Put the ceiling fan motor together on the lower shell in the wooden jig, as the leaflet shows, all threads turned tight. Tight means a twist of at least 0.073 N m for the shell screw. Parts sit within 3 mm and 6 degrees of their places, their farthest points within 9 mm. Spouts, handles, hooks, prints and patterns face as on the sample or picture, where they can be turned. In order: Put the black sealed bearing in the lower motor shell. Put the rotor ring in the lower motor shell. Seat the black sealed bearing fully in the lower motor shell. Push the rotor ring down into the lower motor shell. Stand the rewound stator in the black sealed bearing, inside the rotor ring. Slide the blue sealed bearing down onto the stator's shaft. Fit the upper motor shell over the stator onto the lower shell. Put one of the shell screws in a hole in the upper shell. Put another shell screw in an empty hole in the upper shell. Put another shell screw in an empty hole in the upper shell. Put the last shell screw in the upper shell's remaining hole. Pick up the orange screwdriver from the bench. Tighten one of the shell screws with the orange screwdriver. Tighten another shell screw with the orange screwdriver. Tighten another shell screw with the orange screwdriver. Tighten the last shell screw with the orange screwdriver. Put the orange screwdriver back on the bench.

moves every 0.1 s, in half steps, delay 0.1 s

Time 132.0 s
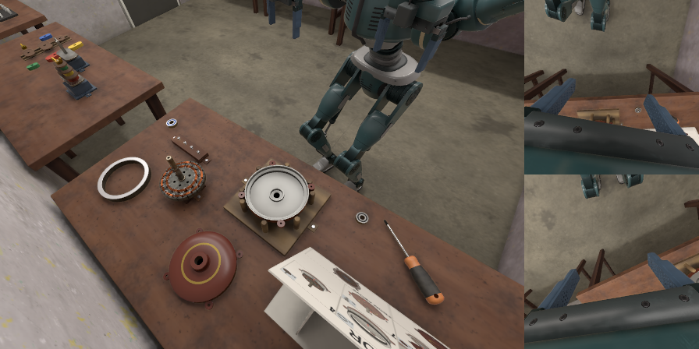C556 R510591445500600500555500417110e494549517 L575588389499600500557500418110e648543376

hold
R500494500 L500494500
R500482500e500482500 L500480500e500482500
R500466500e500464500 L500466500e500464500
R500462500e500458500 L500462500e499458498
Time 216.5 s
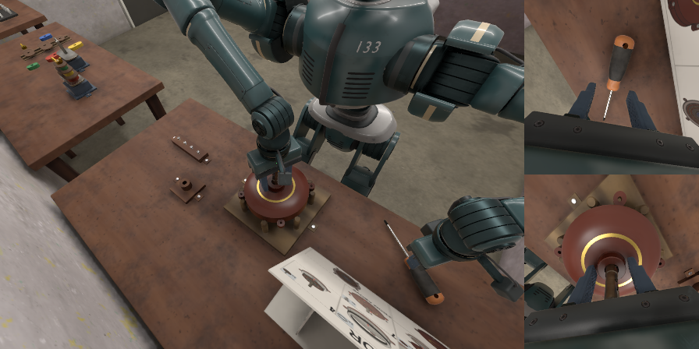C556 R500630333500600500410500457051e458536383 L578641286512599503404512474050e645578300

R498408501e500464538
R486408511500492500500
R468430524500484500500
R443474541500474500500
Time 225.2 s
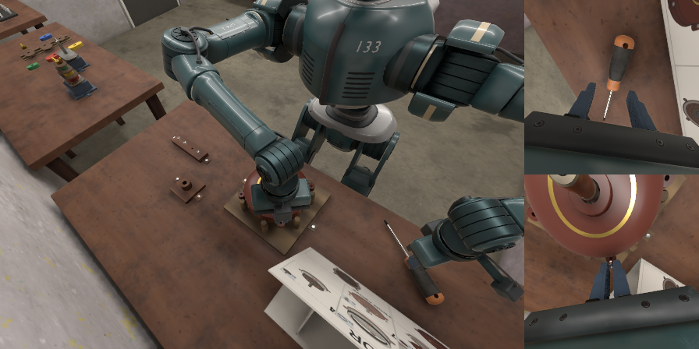C556 R502634309500600500600500510008e457565367 L578641286512599503404512474050e645578300

R500510500
R500508500
R500506500
R500504500
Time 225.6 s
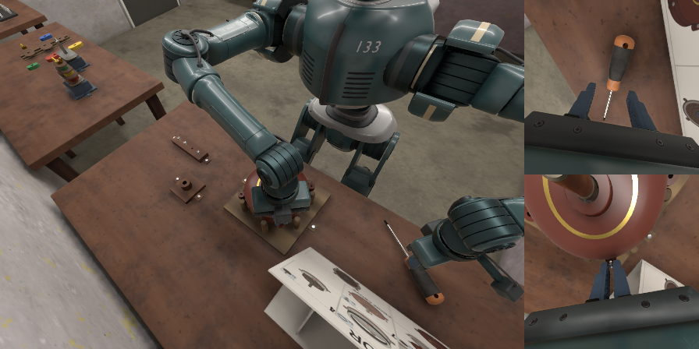C556 R502636309500600500600500510008e457566367 L578641286512599503404512474050e645578300

hold
hold
hold
R500504500
R499508498
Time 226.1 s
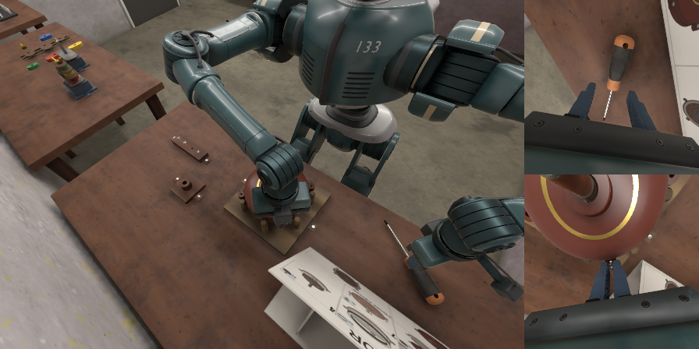C556 R502636309500600500600500510008e457566367 L578641286512599503404512474050e645578300

R499508498
R500508500
R500506500
R500506500
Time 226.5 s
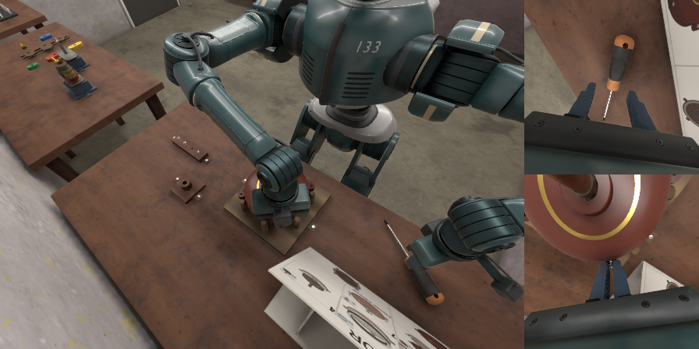C556 R502638309500600500600500509008e457567367 L578641286512599503404512474050e645578300

R500506500
R500506500
hold
hold
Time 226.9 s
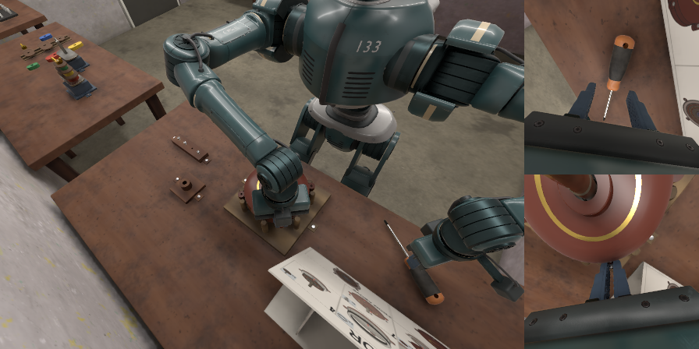C556 R502639309500600500600500509008e457568367 L578641286512599503404512474050e645578300

R500504500500500500512
hold
hold
hold
R500490500
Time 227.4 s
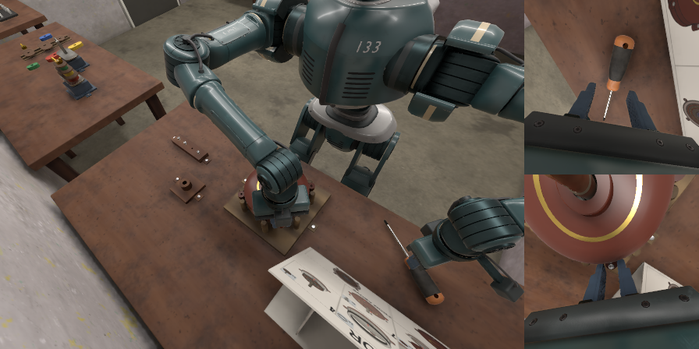C556 R502639309500600500600500509020e457568367 L578641286512599503404513474050e645578300

R497472500500502500500
R480454504500516500500
R454444509500538500500
R431444517500556500500
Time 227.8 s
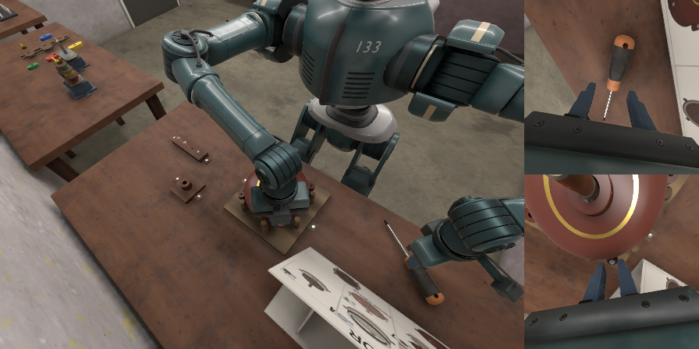C556 R499633309500600500600500502020e455563370 L578641286512599503404512474050e645578300

R417450521500566500500
R415462525500572500500e459468554
R416472533500574500500
R422482543500572500500
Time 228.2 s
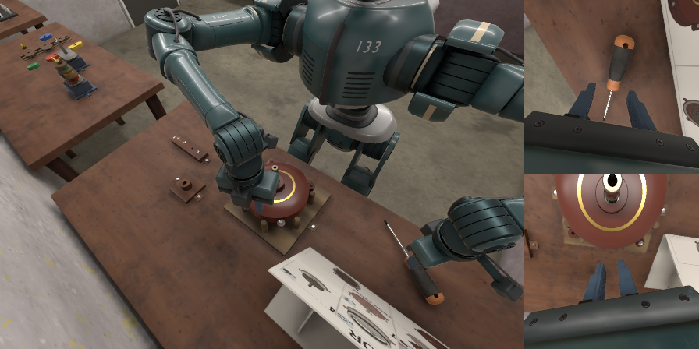C556 R483623314500600500589500455020e446557381 L578641286512599503404512474050e645578300

R428492554500572500500
R434504564500574500500
R440514572500574500500
R442520578502574499500e463492579
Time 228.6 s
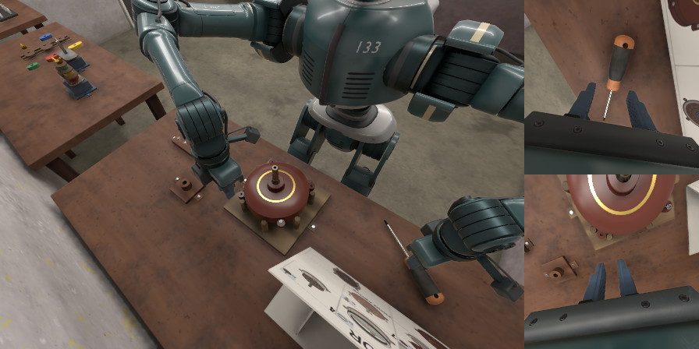C556 R468623326500600499555499416020e437555395 L578641286512599503404512474050e645578300

R442522581502574499500
R443522579500572500500
R442524581500572500500
R445522581500572500500
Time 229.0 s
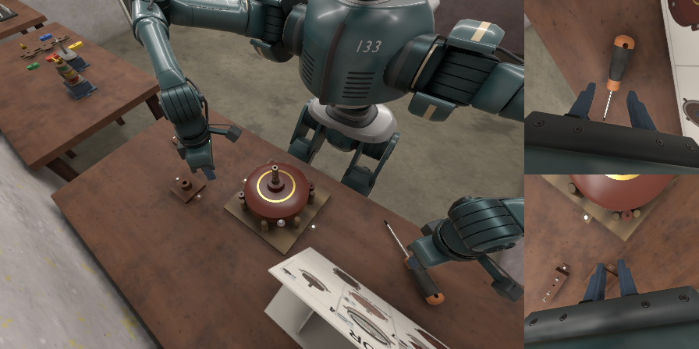C556 R456627342500600499505499400020e430556413 L578641286512599503404512474050e645578300

R443522582501574502500
R445522581501574502500e491512587
R445524581502572499500e497514588
R445524581500572500500e498534592
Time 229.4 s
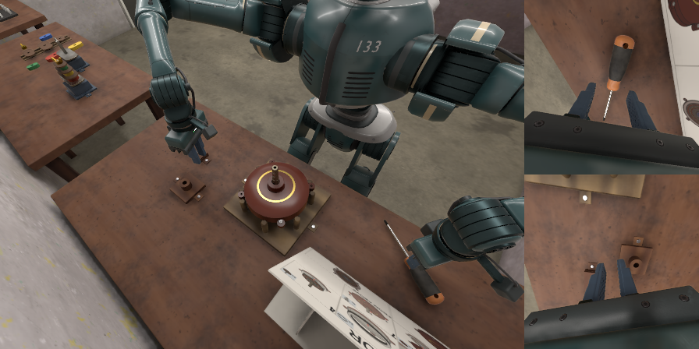C556 R445632359500600500454500411020e428559432 L578641286512599503404512474050e645578300

R443524582500574500500e501548597
R443522582500572500500
R445522581502572499500
R445524578502570499500e519548577
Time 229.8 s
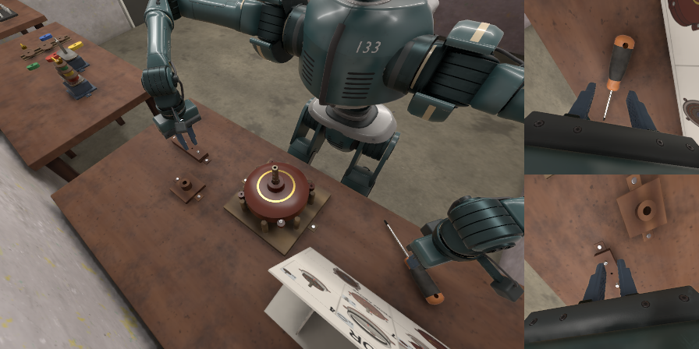C556 R433637376500600499416500446020e429568452 L578641286512599503404512474050e645578300

R447526577501568502500
R458532562501554502500
R475538536501532502500
R489534514500514500500
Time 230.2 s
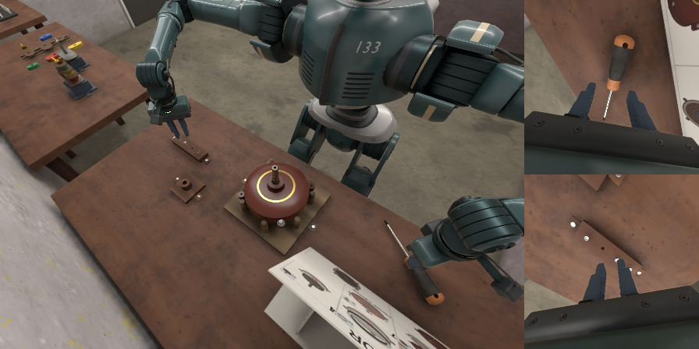C556 R423643390500600500401500487020e433576463 L578641286512599503404512474050e645578300

hold
hold
hold
R502500499
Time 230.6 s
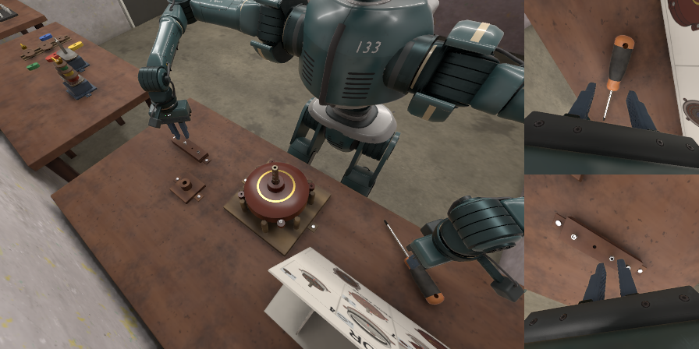C556 R423646391500600500400500491020e434576464 L578641286512599503404512474050e645578300

R500506500
R499518498
R497528500
R499530498
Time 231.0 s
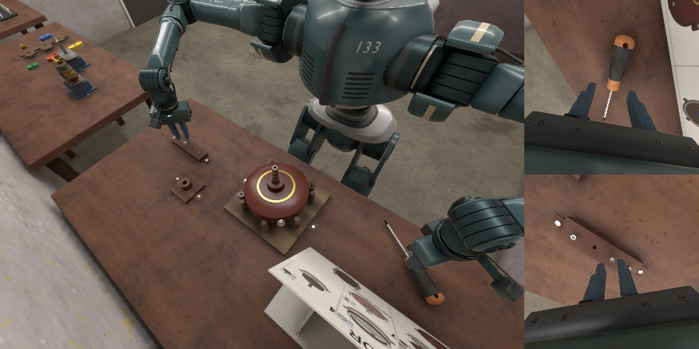C556 R422648391500600500400500490020e433576463 L578641286512599503404512474050e645578300

R500522500
hold
hold
hold
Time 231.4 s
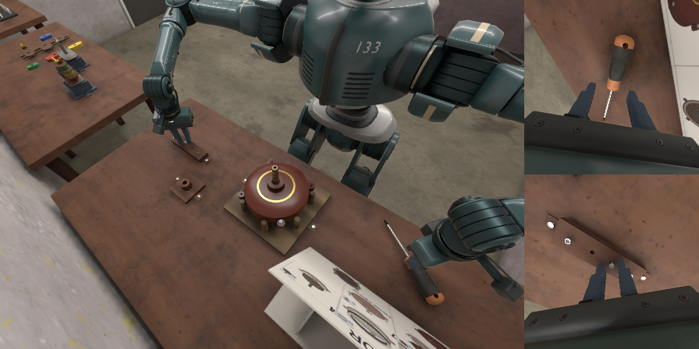C556 R422652391500600500400500490020e433577462 L578641286512599503404512474050e645578300

R500500500500500500480
hold
hold
hold
hold
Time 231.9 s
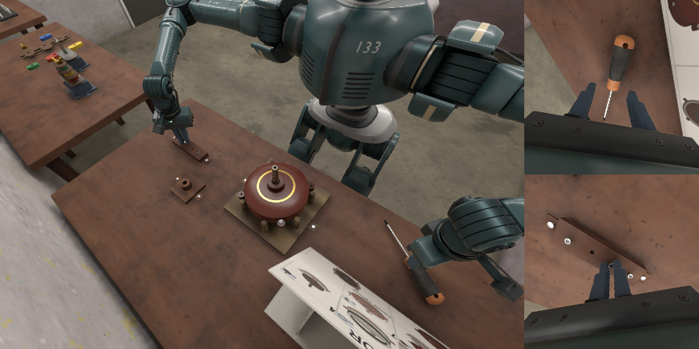C556 R422652391500600500400500490008e433577462 L578641286512599503404512474050e645578300

hold
R500490497
R502470496500498500500
R516454479500484500500
R539446456500466500500
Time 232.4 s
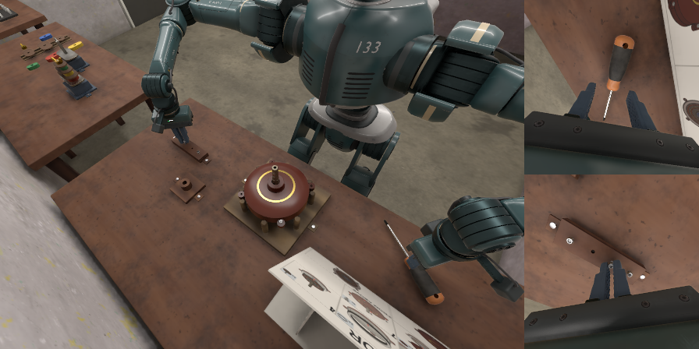C556 R423647389500600499401500486008e433576462 L578641286512599503404512474050e645578300

R558446435501450502500
R566444426500442500500
R571448422502440499500
R569452423502440499500e483458413
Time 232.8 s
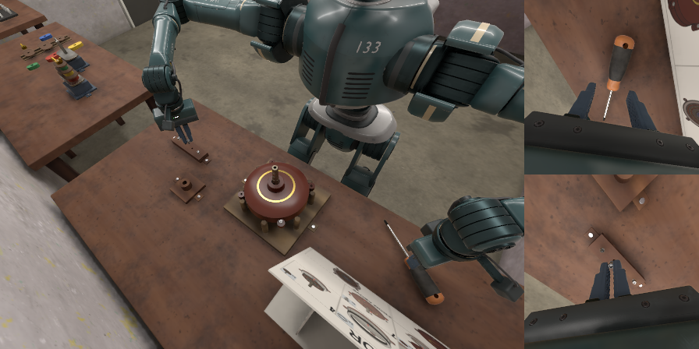C556 R434637377500600500411500454008e428570449 L578641286512599503404512474050e645578300

R572456418499438498500e490456405
R574464417499438498500e496460400
R574476417499438498500
R576486415500438500500
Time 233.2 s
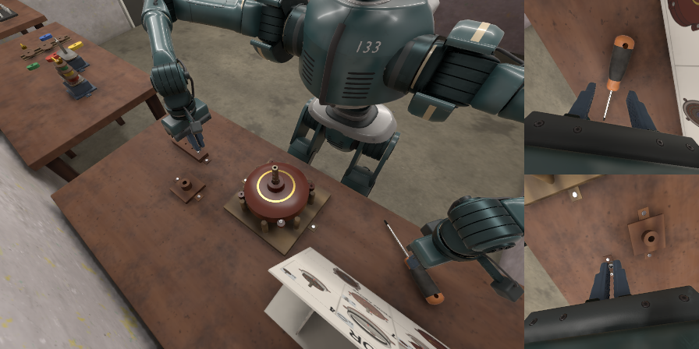C556 R450628361500600500439500420008e427562428 L578641286512599503404513474050e645578300

R576494413500438500500
R577502414500440500500e523490389
R574508417499442498500e529496396
R572512418499442498500e535502400
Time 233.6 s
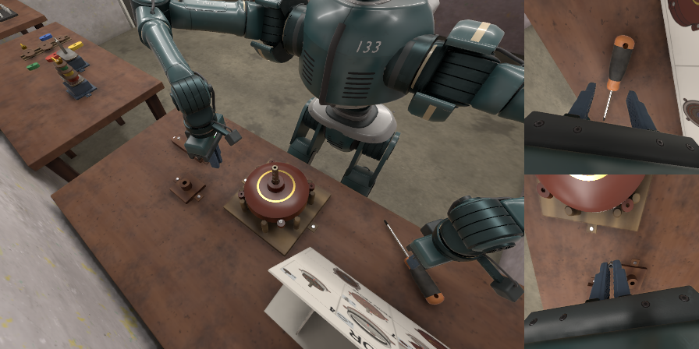C556 R465628343500600501480501402008e432559404 L578641286512599503404513474050e645578300

R559518434499454498500
R537528457498470501500
R516528482498486501500
R503516495
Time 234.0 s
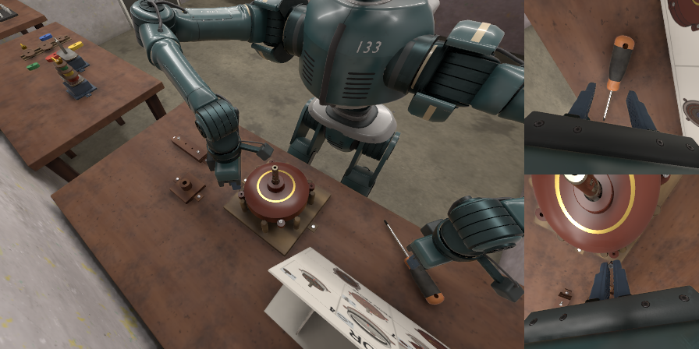C556 R476632331500600500509500400008e436562392 L578641285512599503404512474050e645578300

hold
R500500500
hold
R498504501
R497510503
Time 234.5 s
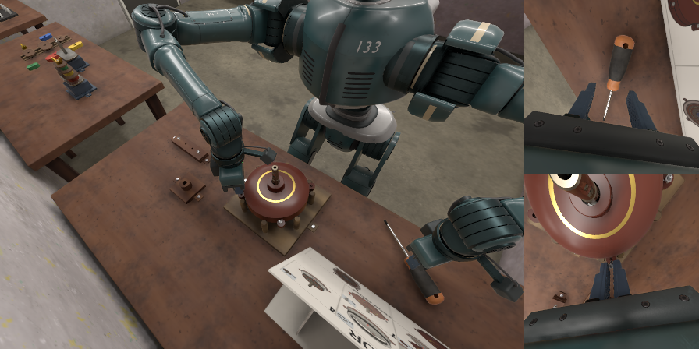C556 R476633331500600500510500400008e436562392 L578641286512599503404512474050e645578300

R497514503
R498512501
R500508500
R500506500
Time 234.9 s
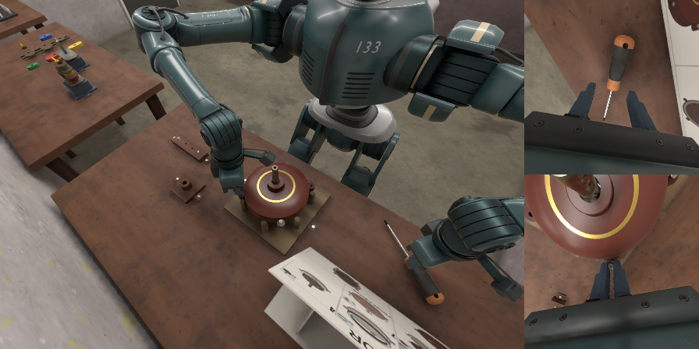C556 R476636331500600500509500400008e436564392 L578641286512599503404512474050e645578300

R500504500
hold
hold
R500504500
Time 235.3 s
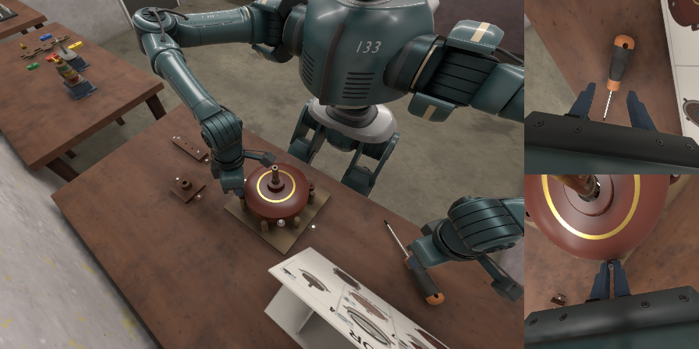C556 R476636331500600500509500400008e436564392 L578641286512599503404512474050e645578300

R499506498
R499508498
R500508500
R500508500
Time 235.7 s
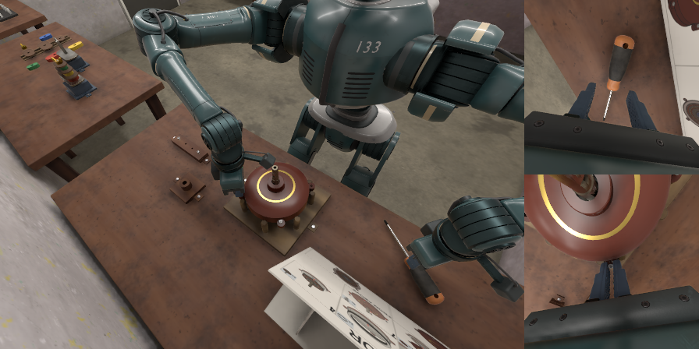C556 R476638331500600500509500400008e436565391 L578641286512599503404512474050e645578300

R500506500
R500506500
R498506501
hold
hold
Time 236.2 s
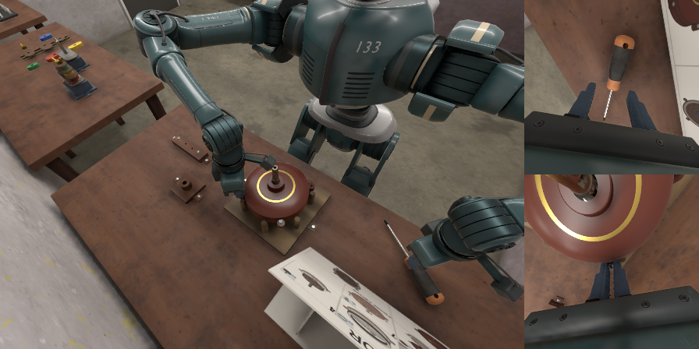C556 R476639331500600500509500400008e436565391 L578641286512599503404512474050e645578300

R500506500500500500512
hold
hold
hold
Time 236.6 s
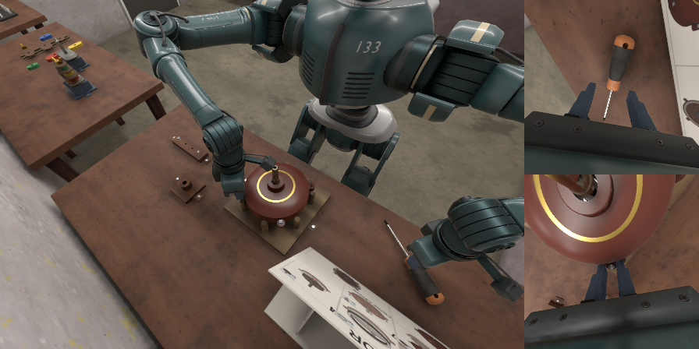C556 R476639331500600500509500400020e436566391 L578641286512599503404513474050e645578300

R498488501
R495470504499504498500
R484464518499518498500
R464474542500540500500
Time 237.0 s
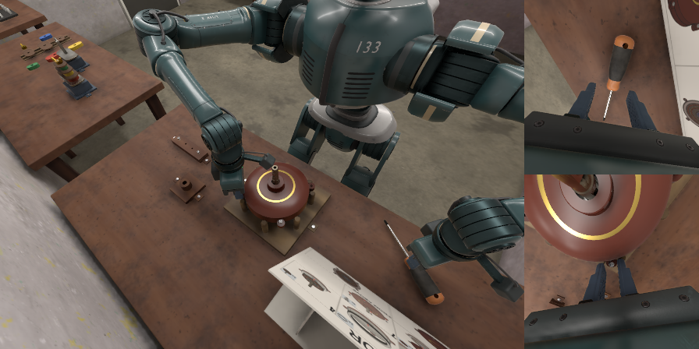C556 R475636331500600500507500400020e435563394 L578641286512599503404512474050e645578300

R448490563500558500500
R440506572500568500500e470496584
R435514576500572500500e474498591
R435516576500574500500
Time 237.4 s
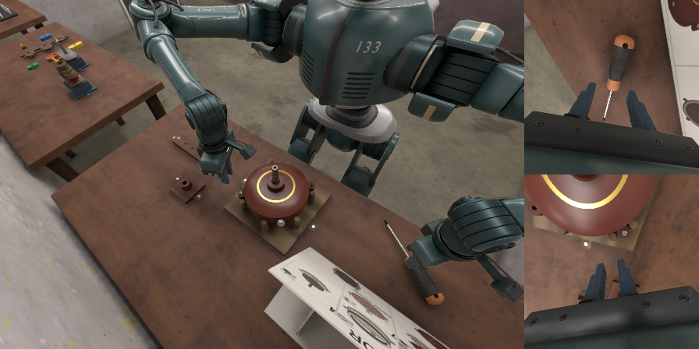C556 R464634344500600500466500406020e429562411 L578641286512599503404512474050e645578300

R435514576500574500500
R435514576502572499500
R435514576502572499500
R437514575501570502500
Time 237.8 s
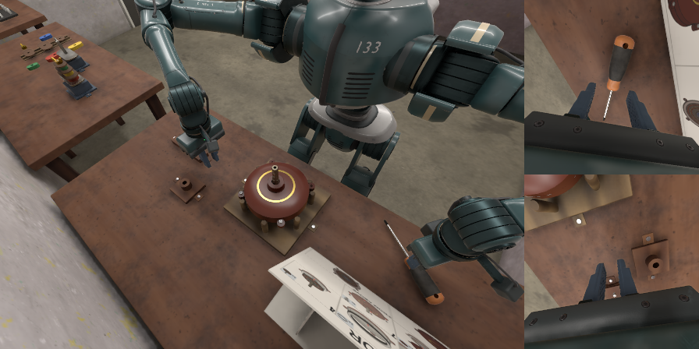C556 R451638360501600500423500436020e426566431 L578641286512599503404512474050e645578300

R438516576501572502500
R440518572501568502500e511518584
R451526558500554500500
R472534533500532500500
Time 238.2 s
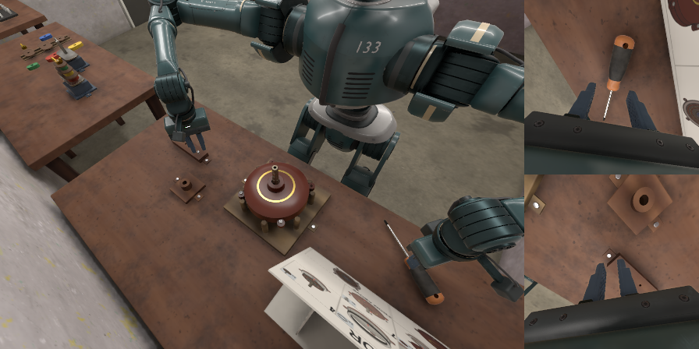C556 R438641375500600500402500481020e428570449 L578641286512599503404512474050e645578300

R489532514
R495518504501504502500
hold
hold
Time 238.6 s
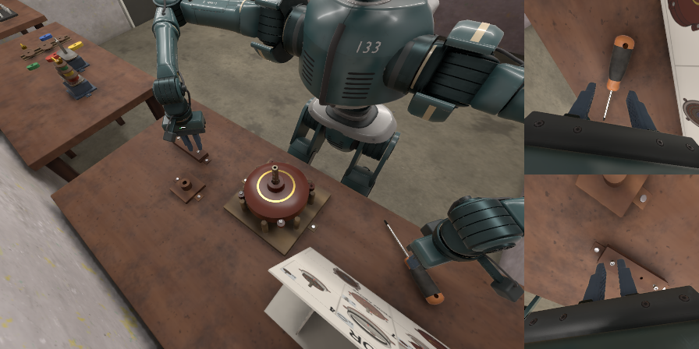C556 R436646378500600500400500491020e428572450 L578641286512599503404512474050e645578300

R500510500
R500522500
R500530500
R500526500
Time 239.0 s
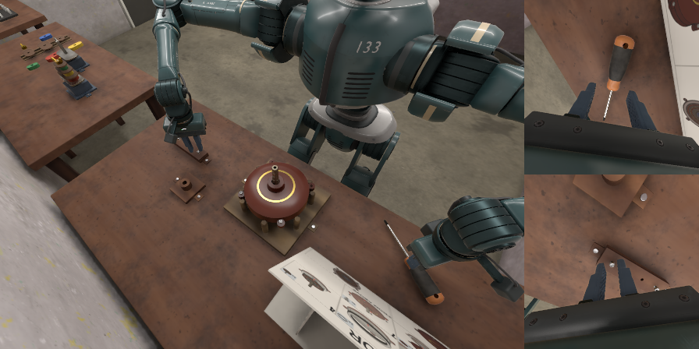C556 R436649378500600500400500491020e428573449 L578641286512599503404512474050e645578300

R500516500
hold
hold
hold
